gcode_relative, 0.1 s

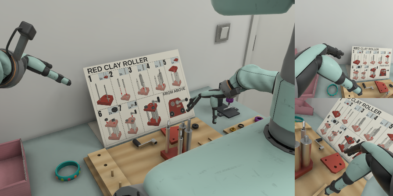R 477 -314 127, -5 39 -92, 94 33 9, 81, tips 13 -13 102, 18 89 104, 3 93 104. L 450 146 394, 14 -81 -57, -99 -17 0, 81, tips 13 10 103, 18 -89 104, 3 -90 105. Base. Camera -91 240 614, 76 -45 -48, -51 -86 0

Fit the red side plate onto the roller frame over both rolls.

T1 G91 G1 X4.6 Y2.9 Z-4.7 A-1.5 B-0.9 C4.0 S80.6
